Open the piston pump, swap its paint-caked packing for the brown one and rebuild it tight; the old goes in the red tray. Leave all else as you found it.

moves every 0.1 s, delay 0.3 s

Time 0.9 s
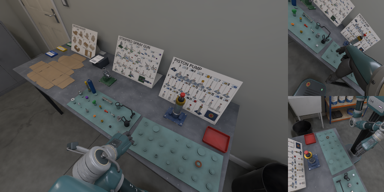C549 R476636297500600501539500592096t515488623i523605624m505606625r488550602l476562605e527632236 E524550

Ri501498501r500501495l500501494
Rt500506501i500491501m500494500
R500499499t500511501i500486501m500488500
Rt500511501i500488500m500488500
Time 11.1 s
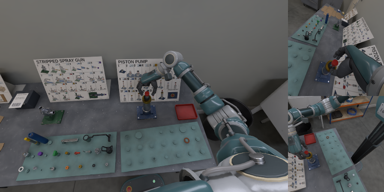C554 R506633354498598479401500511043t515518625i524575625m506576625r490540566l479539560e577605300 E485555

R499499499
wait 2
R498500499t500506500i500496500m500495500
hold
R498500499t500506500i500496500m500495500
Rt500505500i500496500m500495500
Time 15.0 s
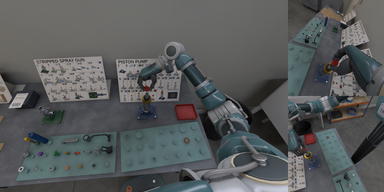C554 R505623354498598479401500511017t515531624i524562625m506564625r490543556l478542550e577602303 E485555

R485503457t502513496i499494498m500493497
R484511454t502514496
R484519454t501515495i499493498
R485525457t501513496i499494498
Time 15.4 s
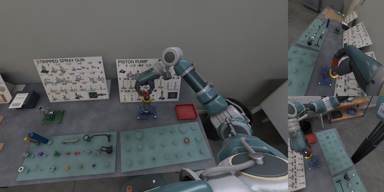C554 R500624338498598479401500511017t515531624i524562625m506564625r490543556l478542550e580606297 E485555

R486529460500499500500t501511497i499495499m499494498
R488536466
R490542473
R494547482i499494498
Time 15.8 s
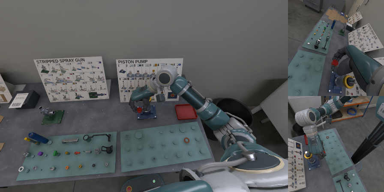C554 R495634323498598479401500510017t515531624i524562625m506564625r490543556l478542550e583612287 E485555

R497549490t501512497e497512478
R499551496
R500550498t501514496i499494498m500493497
R500547498t501515496i499493498m500492497
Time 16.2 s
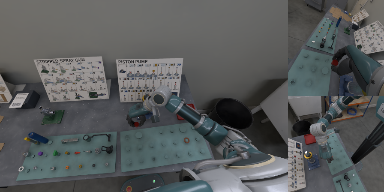C554 R492653315498598479401500510017t515531624i524562625m505564625r490543556l478542550e583617277 E485555

R500542498t501516495i499492498
R500532498
R500521499
R499513499t501513496i498494497m500493497
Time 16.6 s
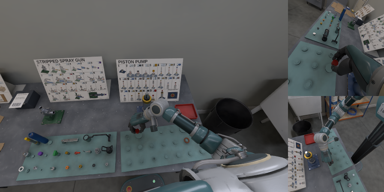C554 R492674315498598479401500510017t515531624i524562625m505564625r490543556l478542550e580621272 E485555

R499508499t501510497i499495498m500494498
R500506499i499495498
R500505499
R499503499
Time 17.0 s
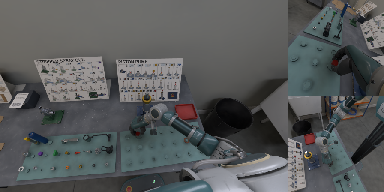C554 R492681315498598479401500510017t515531624i524562625m505564625r490543556l478542550e578622271 E485555

R499502499
hold
hold
hold
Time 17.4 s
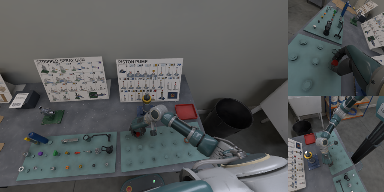C554 R492683315498598479401500510018t515531624i524562625m505564625r490543556l478542550e577622271 E485555

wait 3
R500501499
hold
Rt501511497
Rt501513496i499494498m500493497
Rt501516495i498492498m500491496
hold
R500502498
hold
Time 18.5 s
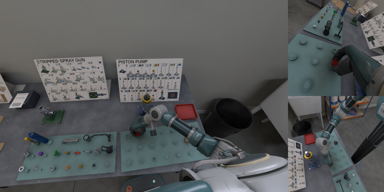C554 R492683315497598479401500510017t515531624i524562625m506564625r490543556l478542550e578622271 E485555

R501502499
hold
hold
Rt501508498i500496499m500496499
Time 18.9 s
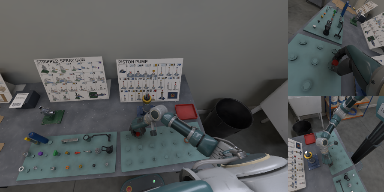C554 R492683316497598479401499510017t514531624i523562625m506564624r490543556l478542550e578622271 E485555

Rt500499500i500499500m500499500
Ri500501500m500501500
Rt500498500i499502500m500501500
Rt500498500i499502500m500502500
Rt500496500i500502499m500502499
Rt500488501i500509500m500509500r500498504l501499503
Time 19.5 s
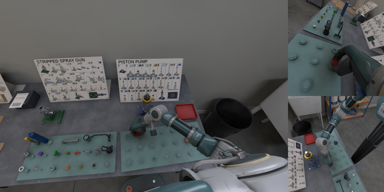C554 R492683316497598479401499510020t515530624i524564626m506566625r490543556l478542550e577622271 E485555

R499501498t500480500i500517499m500516500r500499503l500499503
Rt500472500i500519500m500518501r500498507l501498506
Rt500480500i500512500m501511501l500499503
Rt500494500m501504500r500500504
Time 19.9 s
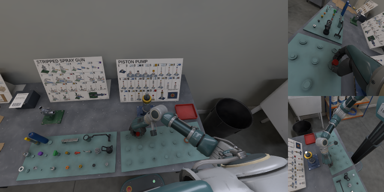C554 R493683315498598479401500510038t515522624i523574625m506575625r490542559l478541553e577622271 E485555

Rt500503500r500500502l500500502
Rr500500502
hold
Rr500500501l501500502
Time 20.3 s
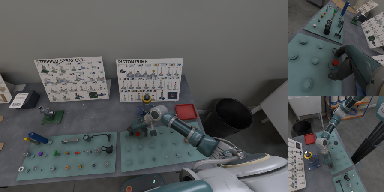C554 R492683315498598479401500510067t515505624i523586625m507586625r490541564l478540556e577622271 E485555

R500499499
R500492499
R499480499
R500467502500502500500
R501456505499504500500
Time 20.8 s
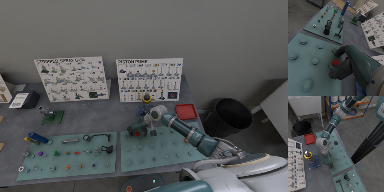C554 R493683315498598479401500510063t515508624i523586625m507586625r490541565l479539559e578622271 E485555

R502451509499507500500
R504449513498510500500
R505449515497513501500e507493508
R506450517496515501500e505494508
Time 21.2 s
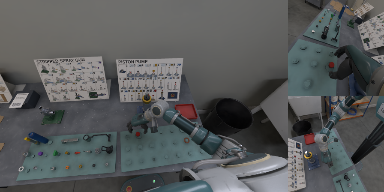C554 R493668317497598479401500514063t515508624i523586625m507586625r490541566l479539559e582619274 E485555

R506451518496516501500
R506451519497516501500
R508456522497521502500
R511464528496528503500
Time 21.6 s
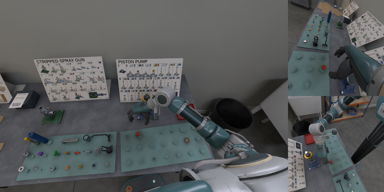C554 R496643325490596475407500537063t515508624i523586625m507586625r490541566l479539559e585616278 E485555

R513476531496534504500
R514487532497538505500
R513496531497540505500e490513485
R512502530497540505500e483517484
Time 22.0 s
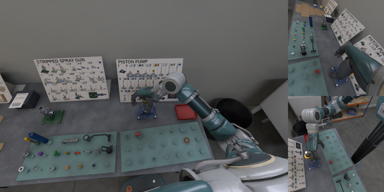C554 R499628335478595476424499565063t515508624i523586625m507586625r490541566l479539559e586614280 E485555

R510510525498539505500e478520481
R508520519499537505500
R505527510500533504500
R501532502501528503500
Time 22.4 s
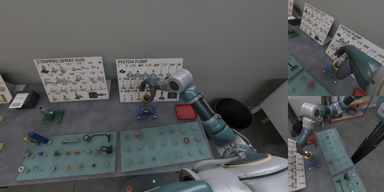C554 R504627349459591489473499596063t515508624i523586625m507586625r490541566l479539559e580621273 E485555

R499533498501522503500
R499531497501516502500
R499528498500510501500
R499525498500505500500
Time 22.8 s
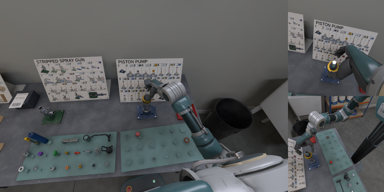C554 R507640355452587510522500598063t515508624i523586625m507586625r490541566l479539559e568629260 E485555

R499522498
R499518498
R499513498
R499508498
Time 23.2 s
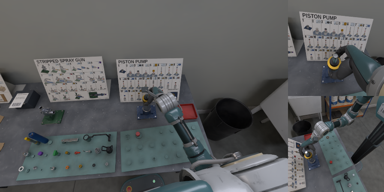C554 R507650355452587515531501595063t515508624i523586625m507586625r490541566l479539559e564631254 E485555

R499504499
R499502499
hold
hold
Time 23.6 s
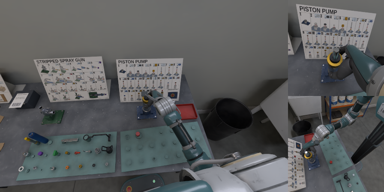C554 R506655355452587515531501595063t515508624i523586625m507586625r490541566l479539559e563631252 E485555

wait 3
R499499499
hold
hold
Rt500506500i500495500m500495500
R498500500
Rt500506500i500495500m500495500
Rt500504500i500495500m500495500
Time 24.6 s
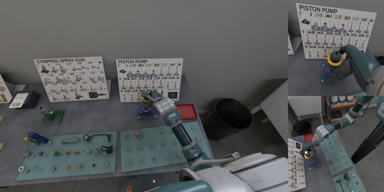C554 R506655355452587515531500595063t515508624i523586625m507586625r490541566l479539559e563631252 E485555

Rt500504500i500495500m500495500
Rt500504500i500495500m500495500
Rt500504500i500495500m500495500
Rt500504500i500495500m500495500
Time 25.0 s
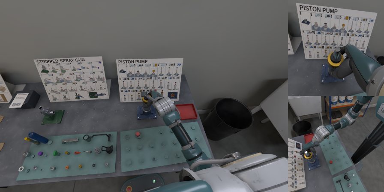C554 R506655355452587515531500595049t515515624i523579625m507579625r490541566l479539559e563631252 E485555

Rt500499500i500498500m499500500
Rt501515498i499493499m499493498r500500499l500500499
Rt503532491i499485496m499485495r500500497l500500497
Rt504543483i498478493m500479492
Rr500500497l501500497
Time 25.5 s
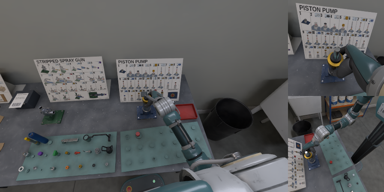C554 R506655355452587515531500595040t515519624i523574626m506574625r490541565l479539559e563631252 E485555

R500499499500499500500t505543483i497476493m499478492r500500497l501501498
R500499500500493500500t505542483l501501498
R500500501500485500500r500500497l500500498
R499500501500473500500
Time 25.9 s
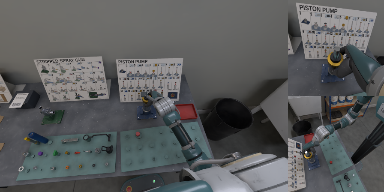C554 R506655355452587515530501595038t515521624i524573625m506573625r490541562l479540555e563631253 E485555

R498500502500462500500t502544482m501480493r500501497l500500498
R498500502499457501500
R498500502498457501500t497544481m502482494r500501498l500501498
R498500502498457501500e512472548
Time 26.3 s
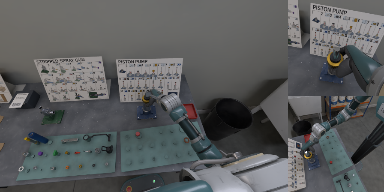C554 R506655356452587493486500599037t521520624i523572625m504570624r490541558l479540553e579624264 E485555

R498500502498454501500
R497500502499450501500t499544482r499501499l500501499
R496500502499446501500
R495500501499443500500
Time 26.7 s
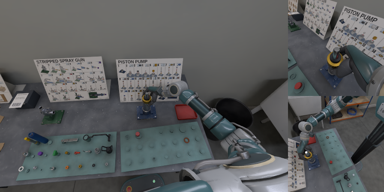C554 R506655356466587464428501569037t517520624i524573625m505572624r490542557l478541551e586611285 E485555

R495500500499442500500
R494501499499441500500t498543482r500501500
R495500498499446500500
R497499497500456499500
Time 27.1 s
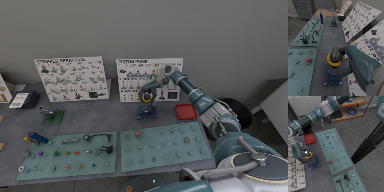C554 R505655356498587451400500504037t517521624i524573625m505572624r490542556l478542551e565603308 E485555

R498499497500463499500
R498500497500466499500
R499498496500469499500
R499498495500472499500t499540483i497474492m501478492e457484498
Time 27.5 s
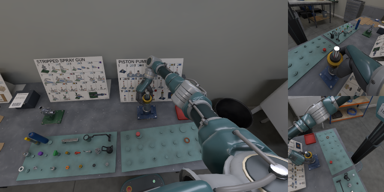C554 R505655356529587460420499440037t516522624i524574626m505573625r490543556l478542551e538591321 E485555

R500498495500474499500e460488495
R499498495500475498500e478497495
R499499496500475499500e489504496
R499499497499476500500t504539484m499475491e501507497
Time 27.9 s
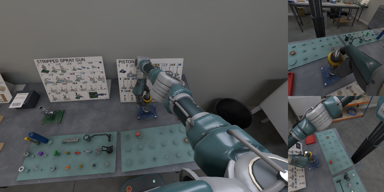C554 R505655356542587476451500413037t512523623i525574626m506575625r490543556l478542551e518583321 E485555

R498499497500478499500
R499499496500478499500t506538485i495472491e517503504
R500499496499478499500e513498505
R500499496499479499500e509497504
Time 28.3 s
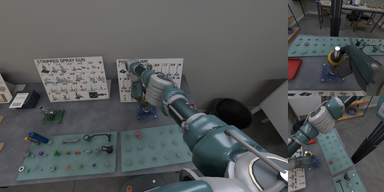C554 R505655356549587492483501402037t511524623i526575626m507576626r490543556l478542551e520586321 E485555

R500499495499472499500e512499503
R500499495500458500500t507539485e518493506
R501499495500447500500e520481512
R502499495500442499500e519471514
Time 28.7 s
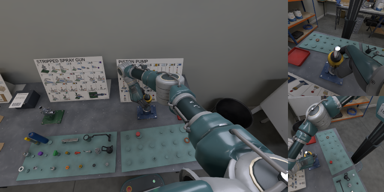C554 R505655355548587509518501402037t512523623i525574626m507575625r490543556l478542551e527585322 E485555

R503499496500441498500e518468513
R504499497500441499500t508540483i496474491e521469511
R504499498499447499500
R503499499500458499500
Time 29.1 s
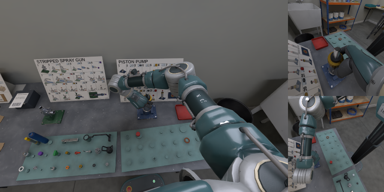C554 R506655354526587542584501446037t512522624i524573626m507574625r490543556l478542551e537575328 E485555

R501499500501471499500t507543482i497476492m499479492
R499498500501486500500
Ri498477493m499481493
hold
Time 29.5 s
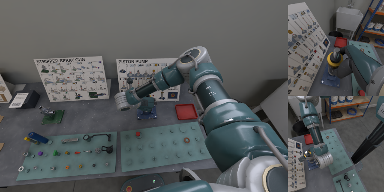C554 R506655354497587549600500505038t515519624i523572625m507572625r490543556l478542551e545566330 E485555

hold
Rt502526493i498487497m500489497
Rt500502500i499499500m500499500
Rt500499500i500501500m500501500
R498499500t500499500i500501500m500501500
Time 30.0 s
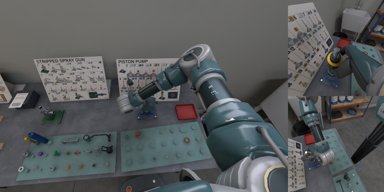C554 R506655354495587549600501508039t515519624i523573625m506572625r490543556l478542551e546565330 E485555

Rt500499500i500502500m500502500
Rt501499500i500503500m500502500
Rt501494500i500507500m501508500r500499502l500499501
Rt501496500i500505500m501508500r500500504l501498505
Rt500498500m500505500r500499504l500498504
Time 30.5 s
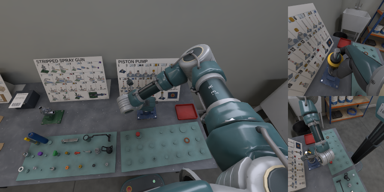C554 R506655354495587550600500508044t515516624i523575625m506575625r490543556l478542551e546565330 E485555

Rt500501500m500499500r500497505l500500504
R498499498500505499500m500498500r500497504l500499504
R497499499500517499500r500499504l501499504
R496500500500532500500r500500502
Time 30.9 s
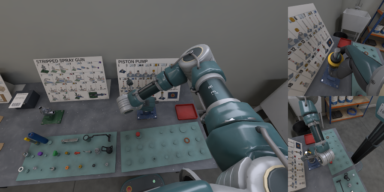C554 R506655354495587550600501509053t516512624i523580625m506581625r490541561l478540555e545565330 E485555

R496500500500546500500r500500502l501500502
R495500501501554500500
R495500501501557499500
R497500502500557500500
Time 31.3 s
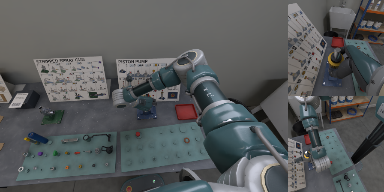C554 R506654354517587547594500465052t516513624i523580625m506580625r490540565l479539559e539571329 E485555

R498499503500557500500e474514490
R500499504501555500500
R500499504501550499500
R501500502501546499500
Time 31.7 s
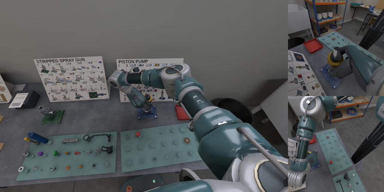C554 R505655354548587512525500403052t516513624i523580625m506580625r490540566l479539560e528580324 E485555

R501499501501541500500
R503499500501537500500e499501499
R503500500501536500500e520501505
R504500501501536499500
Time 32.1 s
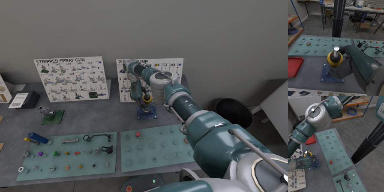C554 R505655355547587483466500406052t516513624i523580625m506580625r490540566l479539560e518583320 E485555

R504500501501537500500
R505499500501538500500e574506502
R505498499501544500500e580507493
R504499498501552500500e588507480
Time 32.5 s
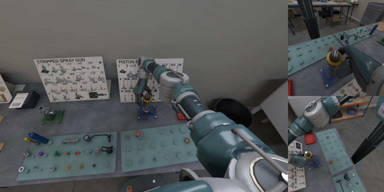C554 R505656355532586461422500437052t516513624i523580625m506580625r490540566l479539560e537585323 E485555

R505499498501557500500e589505469
R506499497501558500500e581500462
R504498496501553501500e566495463
R503498496502545500500
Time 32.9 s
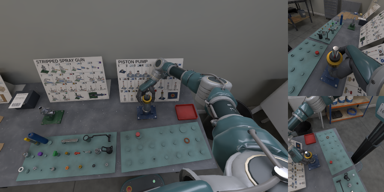C554 R505655355498586450400501505052t516513624i523580625m506580625r490540566l479539560e572587316 E485555

R502500496501540500500
R500499496501532501500
R500499495501524501500
R500499496501519500500
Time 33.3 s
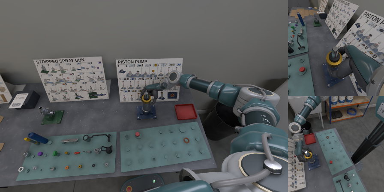C554 R506655356467587463427501569052t516513624i523580625m506580625r490540566l479539560e594583304 E485555

R499499496500517500500
R498499495499517500500e507507489
R498500495500517500500e506520481
R499500495500519500500e504527476
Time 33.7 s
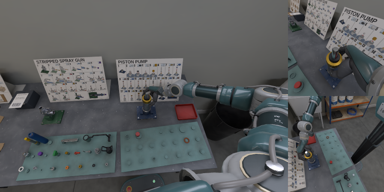C554 R506655355456587477455500589052t516513624i523580625m506580625r490540566l479539560e600578301 E485555

R499500496500524500500
R499500497501528499500
R500499497501530499500
R498500496501535499500
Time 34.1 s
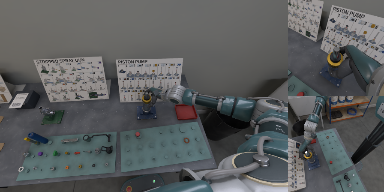C554 R505655354451586489480501598052t516513624i523580625m506580625r490540566l479539560e601589292 E485555

R497500496501546499500e467548481
R496500495501555500500e448554485
R495499495501558500500e432552491
R495500495501553499500e427541496
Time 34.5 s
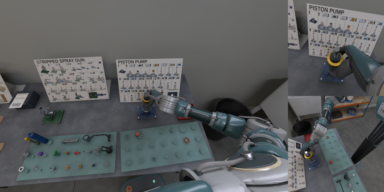C554 R506655355453587516533501594052t516513624i523580625m506580625r490540566l479539560e593606283 E485555

R494500496500543498500e436526501
R495500497500529499500
R497499498500513499500
hold
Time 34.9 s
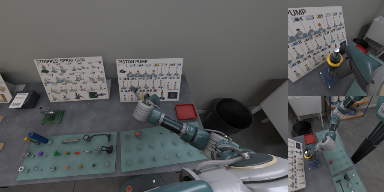C554 R506655354479586546592501540052t516513624i523580625m506580625r490540566l479539560e567624280 E485555

hold
R498500499
hold
hold
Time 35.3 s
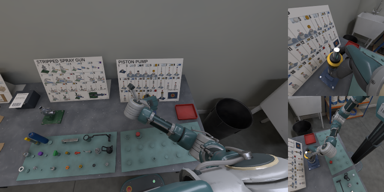C554 R506655354483586547594500534052t516513624i523580625m506580625r490540566l479539560e561625280 E485555

R498500500
hold
hold
hold
